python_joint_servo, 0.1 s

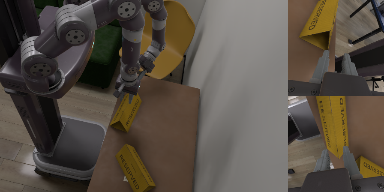R joints -27 45 5 127 0 2 -56, 334 -51 167, 0 0 -100, 99 -12 0, 30. L joints 20 80 17 74 -138 -69 41, 339 142 81, -38 -80 -46, -86 11 50, 30. Torso joints 831. Base. Camera 410 -709 1083, 0 60 -80, 98 17 13
right.servo_j([-0.466, 0.792, 0.089, 2.218, -0.008, 0.036, -0.977])
right.gripper.move(0.030)
left.servo_j([0.346, 1.394, 0.296, 1.299, -2.408, -1.198, 0.720])
left.gripper.move(0.030)
torso.move(0.831)
base.move(0.000, 0.000, 0.000)

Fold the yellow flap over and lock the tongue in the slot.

finish()
